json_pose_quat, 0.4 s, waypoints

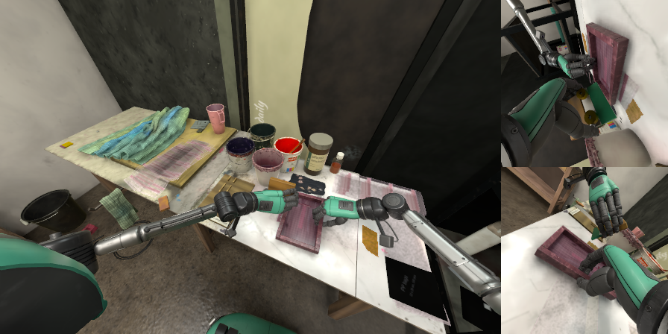R 497 -105 27, 2 26 -97, 10 96 26, 9, tips 15 35 124, 24 59 125, 7 59 125, -10 40 60, -20 39 54. L 518 53 103, 89 -12 -44, 14 99 2, 83, tips 16 0 124, 21 -98 125, 5 -98 125, -12 -98 122, -27 -92 108. Base. Camera 141 25 595, 69 23 -69, 29 -96 -4
{"right": {"position": [0.497, -0.105, 0.027], "rotation": [0.005, 0.051, 0.990, 0.132], "gripper": 0.009, "thumb": [0.015, 0.035, 0.124], "index": [0.024, 0.059, 0.125], "middle": [0.007, 0.059, 0.125], "ring": [-0.010, 0.040, 0.060], "little": [-0.020, 0.039, 0.054]}, "left": {"position": [0.518, 0.053, 0.103], "rotation": [0.528, 0.065, 0.846, -0.031], "gripper": 0.083, "thumb": [0.016, 0.000, 0.124], "index": [0.021, -0.098, 0.125], "middle": [0.005, -0.098, 0.125], "ring": [-0.012, -0.098, 0.122], "little": [-0.027, -0.092, 0.108]}, "base": [0.000, 0.000, 0.000]}

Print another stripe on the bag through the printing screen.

{"right": {"position": [0.497, -0.105, 0.041], "rotation": [0.006, 0.051, 0.990, 0.133], "gripper": 0.000, "thumb": [0.017, 0.055, 0.116], "index": [0.022, 0.048, 0.121], "middle": [0.006, 0.049, 0.121], "ring": [-0.010, 0.041, 0.057], "little": [-0.021, 0.040, 0.052]}, "left": {"position": [0.518, 0.053, 0.104], "gripper": 0.068, "thumb": [0.017, -0.046, 0.117], "index": [0.019, -0.063, 0.124], "middle": [0.005, -0.089, 0.124], "ring": [-0.012, -0.090, 0.123], "little": [-0.028, -0.093, 0.108]}}
